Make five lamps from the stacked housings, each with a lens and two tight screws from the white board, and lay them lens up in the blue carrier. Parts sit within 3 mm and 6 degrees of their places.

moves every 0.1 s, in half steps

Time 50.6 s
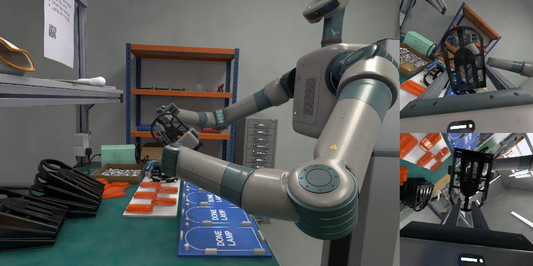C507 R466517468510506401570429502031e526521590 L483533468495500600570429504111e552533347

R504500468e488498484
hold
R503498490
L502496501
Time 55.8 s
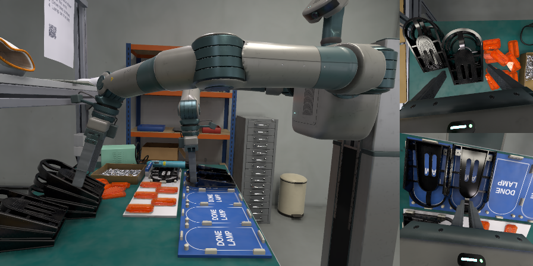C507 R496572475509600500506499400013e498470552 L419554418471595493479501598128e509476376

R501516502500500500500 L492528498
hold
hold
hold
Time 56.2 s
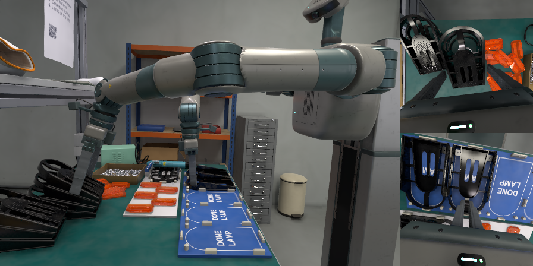C507 R496574475509600500506500400013e498471552 L418557418470595493479501598128e509479377

R502500501500500500518 L504498501500500500472
hold
hold
L502498501
R502494501
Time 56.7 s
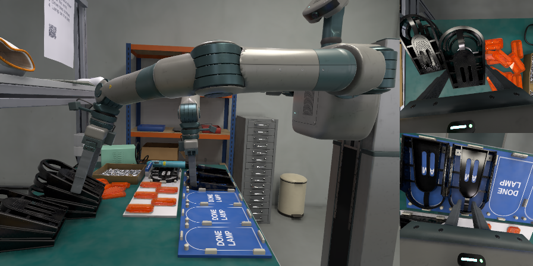C507 R496574475509600500506500400031e498471552 L418558418470595493479501598111e509479377

R502476501
R502450501 L504494501
R496418501492498500500 L510476503
R491398502484496500500 L517454507
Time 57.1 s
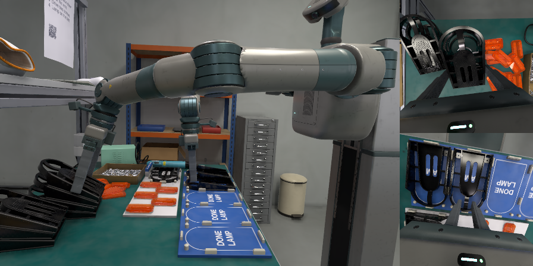C507 R495567475509600499506498400031e499467554 L418557418470595493479501598111e509479377

R481398501466492497500 L531426515504506501500
R471410500449488497500e533502617 L545412525510514501500e516458455
R462420502439486496500 L556426538523528500500
R458424503434484499500 L563450550531540500500
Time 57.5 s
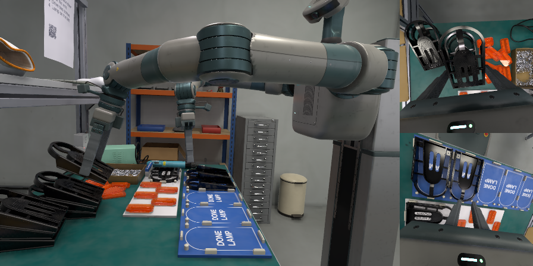C507 R491551475512596475512473404031e504465572 L424544422469595500486495599111e512472369

R456426503434484501500 L567470558537550500500
R456430503434484505500 L570478562541552501500
R458432503435484509500 L572478563543554501500
R460436504436484516500 L574478563543552501500
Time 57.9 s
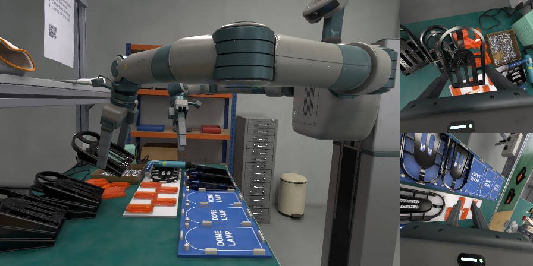C507 R483539476514580441522440423031e513476591 L436540432474592530516473595111e520477356

R460440504437484520500 L574478563545552504500e531550461
R461444506437484525500 L578480565546550504500
R461448506440484529500 L582482566548546507500
R463452507441486534500 L586482567552544508500
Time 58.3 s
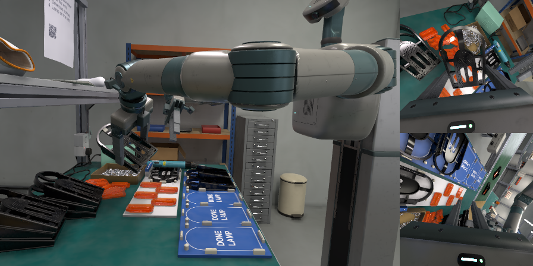C507 R476529477512555418538421452031e521490600 L449537443485579559543451576111e526486349

R463454507443488536500 L587484569553540510500
R467456508443488536500 L589486570557536511500
R467458508443488536500 L589488570559530512500
R471460509445488535500 L591490568561528512500e546610500
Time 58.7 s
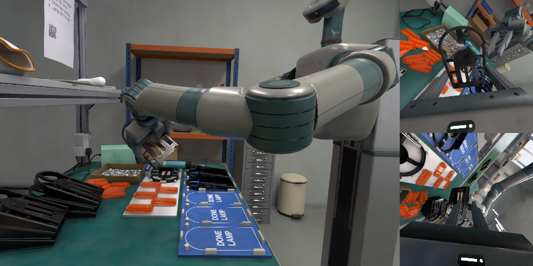C507 R469521478510528404558421483031e526506600 L464534455497555583560435546111e533502345

R475466508455490529500 L592490566561524512500
R484474506465494522500 L587490563559522512500
R491484502480496513500 L573492551549518509500
L554494537538514506500
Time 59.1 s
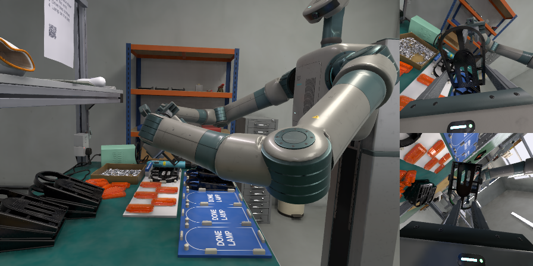C507 R465516480511507401570429503031e528517595 L479533465507524597569429513111e541520347

R502496501 L532496521522508504500
L516496510
hold
hold
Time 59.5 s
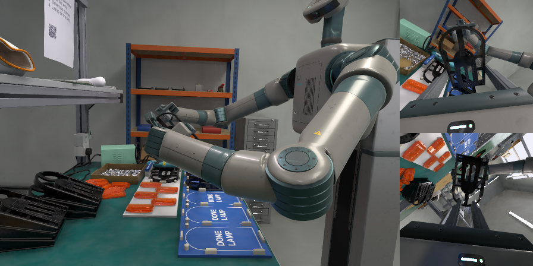C507 R465516480512506401571429504031e528518595 L483533468510515598571429504111e543526350

hold
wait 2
R504498485
R506498469500502500500
R509500453
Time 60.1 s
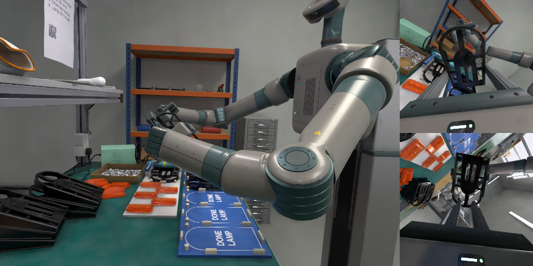C507 R466516477512506401571429504031e527518594 L483533468510515598571429504111e543526350

R508500448
R507500450 L502498499
R506500456
R508500461
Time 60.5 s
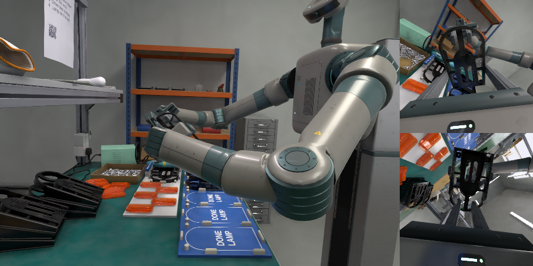C507 R467516468511506401570429504031e525519590 L483533468510515598571429504111e543526349

R506500469
R506500479
hold
hold
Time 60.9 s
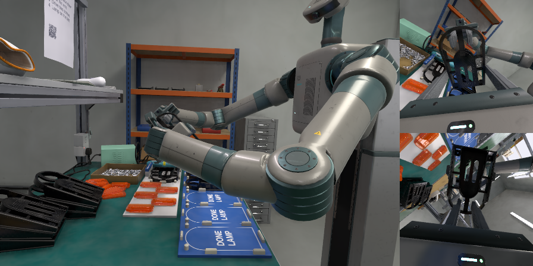C507 R467517465511506401571429503031e524520587 L483533468510515598571429504111e544526349

hold
R502498501500500500469
hold
hold
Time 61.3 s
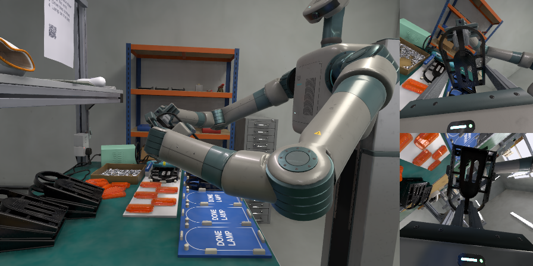C507 R467517465511506401571429503013e524520587 L483533468510515598571429504111e544526349

hold
L502498501
hold
hold
L502498501500500500517
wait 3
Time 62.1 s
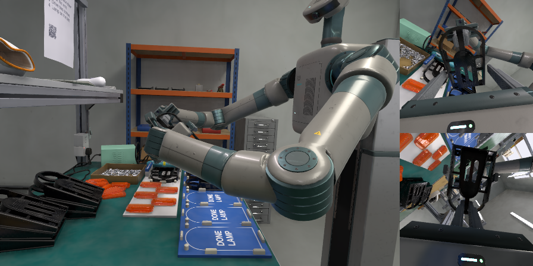C507 R467517465511506401571429503013e524520587 L483533468510515598570429504128e543526350

L501496488
L501494467
L493490434499498498500e514480471
L483486402493496494500e520464456
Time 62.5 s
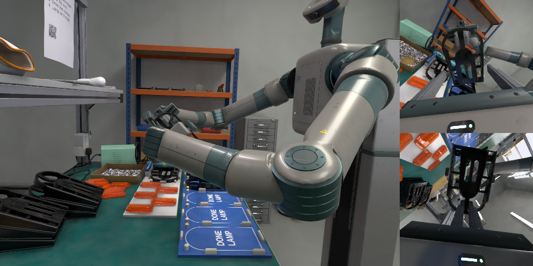C507 R467517465511506401571429503013e524520587 L482532461509516598570429505128e545525347

L464488395483488487500e511446453
L448498418470482480500e491430462
R507502498505502497500 L436506445460474471500
R512510495514502495500e489470510 L427512462453472467500
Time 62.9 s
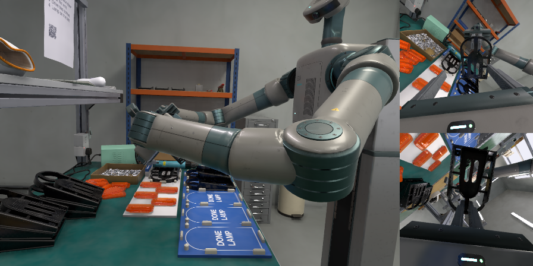C507 R467517464511508401570429502013e524520588 L472532447502532595558423525128e545514340

R523522485529500491500 L426512466451470466500
R534534474544500489500 L427512464451468468500
R542544468557500486500 L427516462450466470500
R546548467564502484500 L426518459448466471500
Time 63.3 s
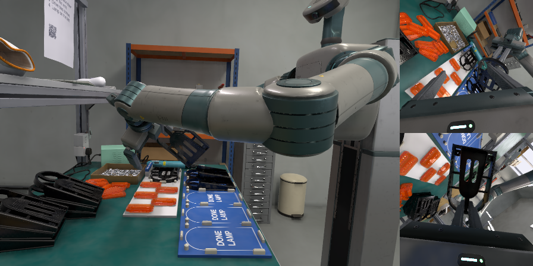C507 R473524459512532406565426483013e519507590 L459535441494559581535425557128e537499340

R548550469567504483500 L423520456447464475500
R547554473567508483500 L419522455445462481500
R546556475567512483500 L417524453445462489500e440420554
R544556475564516484500 L417528453444462493500e439428564
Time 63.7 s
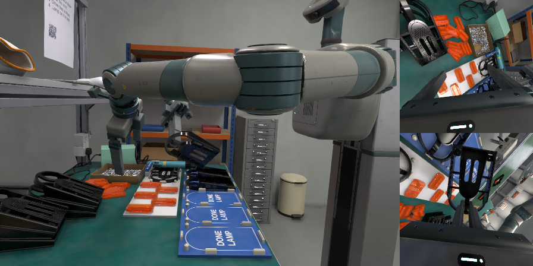C507 R481533454513564425555432452013e509485583 L445540433487582556512445583128e527486348

R544556477564522486500 L418528451442464499500
R541556478563526488500 L418532451441464503500
R539556479561530488500 L418530451442464507500
R538556481559534489500 L422526452442466507500
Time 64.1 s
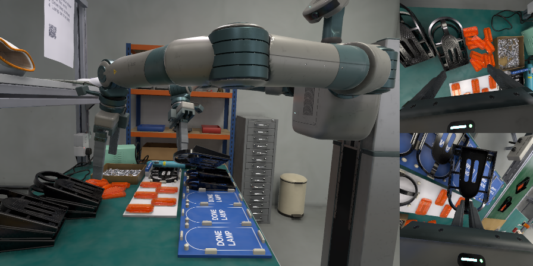C507 R488544450510587451540452422013e501466566 L430545424478595521492476597128e517476360

R538558483558536491500 L431518457448470509500
R538556483558538493500 L447512467459476507500
R538556483557538495500 L466508479472484505500
R538554483555538494500e501476337 L485510488
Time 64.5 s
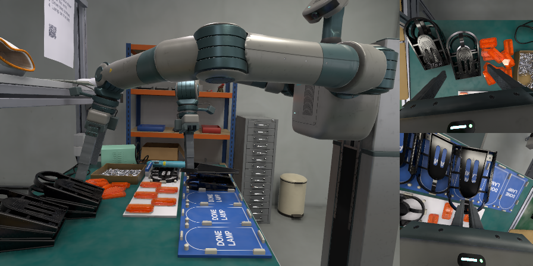C507 R494554447507598482519481404013e498456540 L421548419474596496479498598128e510472374

R533554486547532496500 L495508497
R525556490532522496500
R516548496517512498500
hold
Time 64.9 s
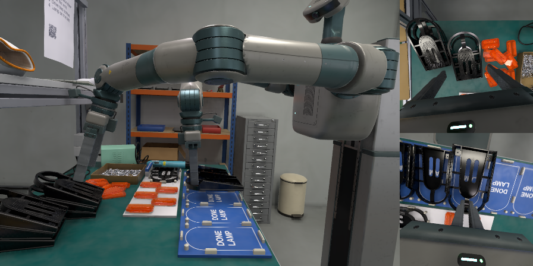C507 R497564445508600500506499400013e499456521 L420549418473596495479500598128e510472376

R503510503
R501500502500500500500
hold
hold
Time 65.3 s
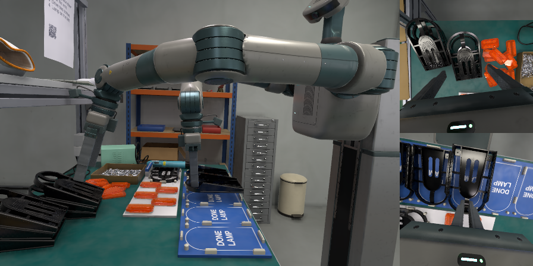C507 R497564445508600500506499400013e499457520 L420549418473596495479500598128e510472376

R501512502 L499518502499498504500e495506509
R503526505501500498500 L495538505498496508500e494518513
R503538505 L489552503
R501540504 L485554500
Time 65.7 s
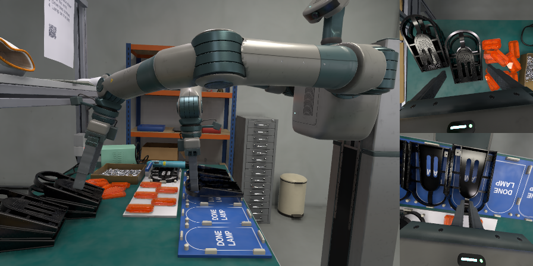C507 R497569445509600500506500400013e499460519 L419555418471595493477500597128e509474376

R501538502 L486552498
R501530502 L488546499499500502500
L494530500
R504506501
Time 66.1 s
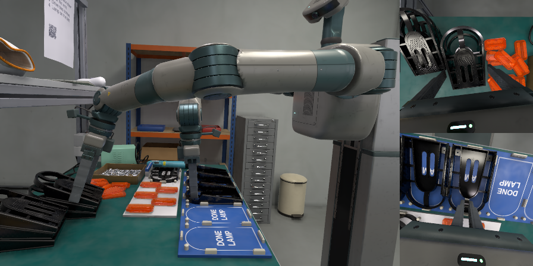C507 R497574445509600500506500400013e498464519 L417563418470595493477500597128e508480379

hold
hold
R502500501500500500518 L502498501500500500472
hold
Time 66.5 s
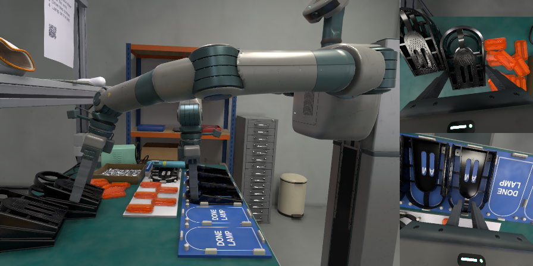C507 R497574445508600500506500400027e498464518 L417563418470595493477500597114e508480379

R501500502
hold
R501494502
R501474502
R501450502498500499500
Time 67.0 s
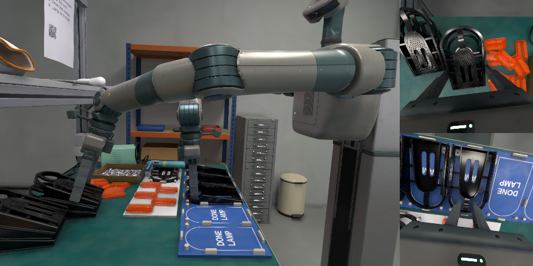C507 R497573445509600501506500400031e498464518 L417563418470595493477500597111e509480379

R498420506492502498500
R492400512485504496500 L503494503
R479398525469508492500 L509476505
R467406537452512487500 L516452509
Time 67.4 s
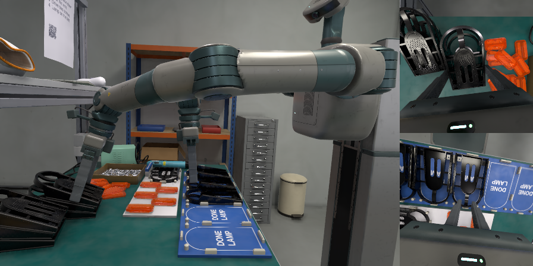C507 R496558447510599492503492400031e498456529 L417563418470595493477500597111e509480379

R459416545440514484500 L531424515504506501500
R455420550436514485500 L545410525510514503500e518452447
R453422550434510491500 L558422538522528504500
R453424550435506497500 L569444552534540503500
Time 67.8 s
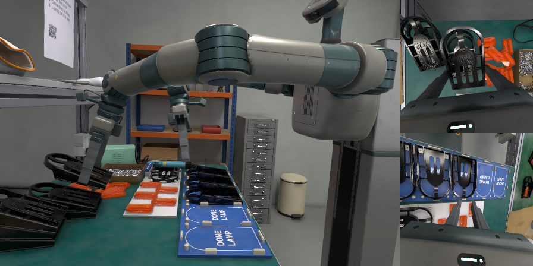C507 R488544455516588456494457410031e501462563 L423549422468595500485495599111e512472370

R452430547434500507500 L575464562541548503500
R452436547436494516500 L574470563542552505500
R455444544441488526500 L575472566544552506500
R460450541446484533500 L577470566545552508500
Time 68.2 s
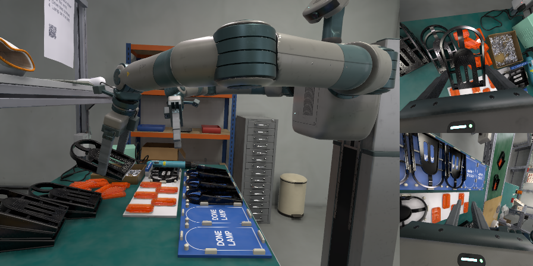C507 R480533463512567427501426432031e511477587 L436544432470590531514471595111e520477355

R463458536450482540500 L580472565547550509500e543556447
R468464535451482545500 L582472566549548511500e544562454
R468466533452482547500 L584474566551544512500e544570460
R470466533454482548500 L585476569555540513500
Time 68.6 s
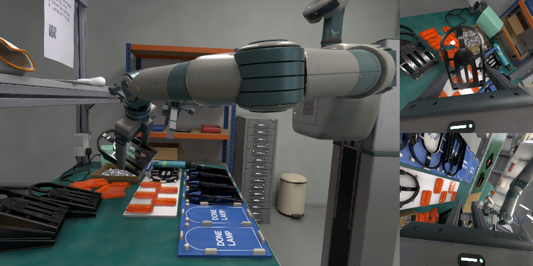C507 R474526469506546411527414458031e520493598 L449540444479576562541449576111e528486346

R473466532454482548500 L588478567557536513500
R473466532454482548500 L589478568560532516500
R475468533455482546500 L589480568562526517500
R477468531457482544500 L590482566562522517500
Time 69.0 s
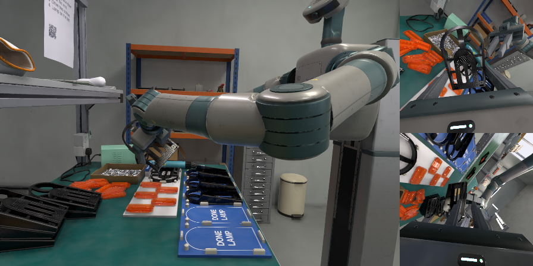C507 R468520475507523403555418484031e526509599 L465536455489549587559433545111e537503342

R483474526465484538500 L589482563562520517500
R488478520472490528500 L586482558560520516500e556630530
R495486511483494516500 L570484546552516514500e546610535
L553488533539512508500
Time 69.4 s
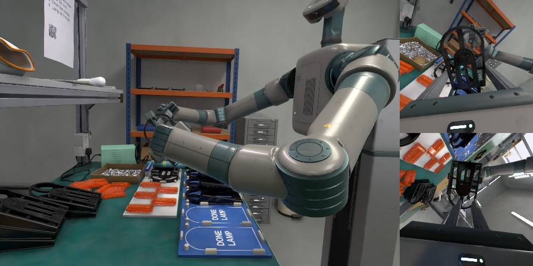C507 R465516479511507401570429503031e528518595 L479534465497516599569428514111e547524345

L532492519524506504500
hold
L505498503
hold
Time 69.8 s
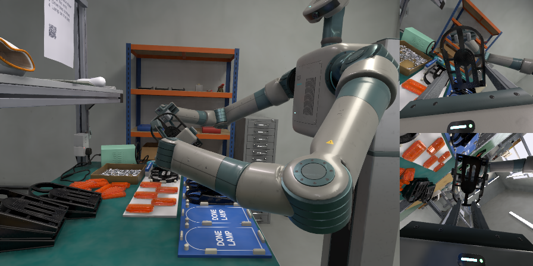C507 R465516480512506401571429504031e528519594 L483533468500506600570429504111e550530347

hold
R504500485
R507500467501498498500
R507500450
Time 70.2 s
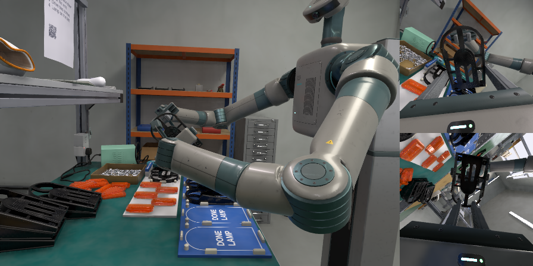C507 R466516476512506401570429504031e527519593 L483533468500506600570429504111e550530347

R508502446502498499500
R508502448
R508500455
R506500462
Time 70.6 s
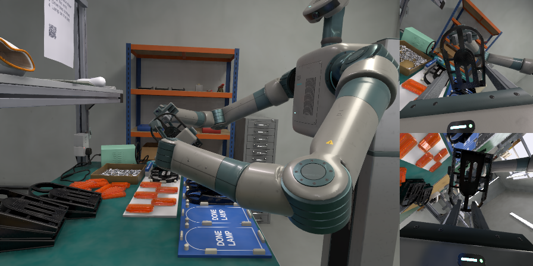C507 R467517467513507401570429504031e524520588 L483533468500506600570429504111e550530347

R507500467
R506500479
hold
hold
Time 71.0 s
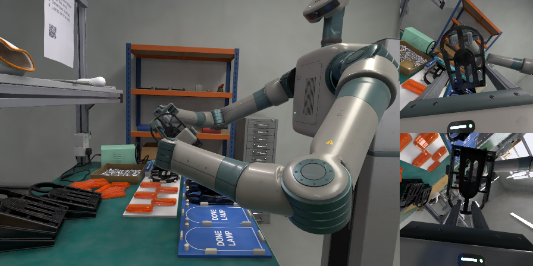C507 R467517464513507401570428504031e523520586 L483533468500506600570429504111e550530347

hold
R502498501500500500469
hold
hold
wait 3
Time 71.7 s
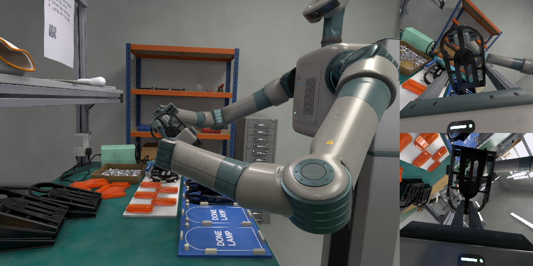C507 R467517464513507401570429504013e523520586 L483533468500506600570429504111e550530347

L502498501500500500517
hold
hold
hold
L503498488
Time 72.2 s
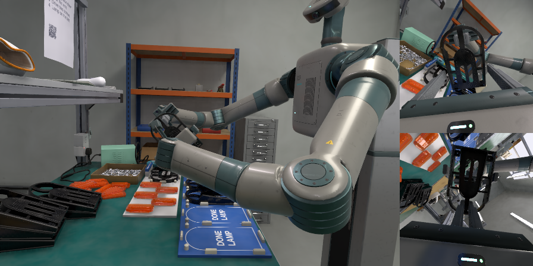C507 R467517464513507401570428504013e523520586 L483533468500506600570429504128e550530347

L504496470
L503496436498500499500
R502498499 L502492401496500499500
R506502493504500499500 L497492379486502490500e521446444
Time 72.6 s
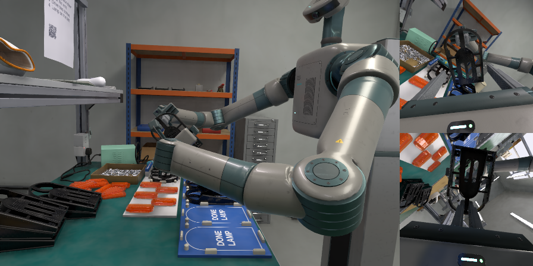C507 R467517464513507401570428504013e523520586 L483532458499507600570429505128e553529343

R513510481515500498500 L494492378470506480500e499414442
R524522463529500493500e471446500 L489490387458508470500e476392450
R535534445544500489500 L487492393449510466500
R545544433558502485500 L487490395445508465500
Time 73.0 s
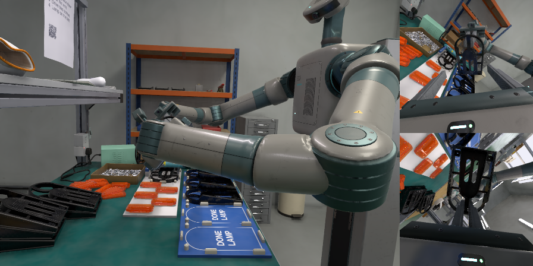C507 R470521458514521403567426494013e519513586 L481531438506527596559421518128e552513333

R548548428564502484500 L487490393445510466500
R550552429566506485500 L487492389442510470500
R550554429566508485500 L486494384440514478500
R549554433566514485500 L485496380440518486500e442418524
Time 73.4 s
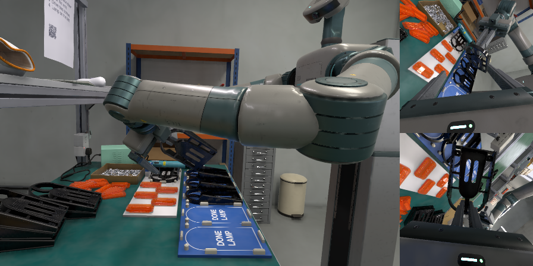C507 R479530445515554417559428464013e507491577 L478530419519555582546422542128e545497333

R546554436566518485500 L483498379439522496500e445420527
R546556438566524487500 L483500379442528507500
R545556442563528488500 L483502386445532518500
R542558443561532489500 L481506393450536526500
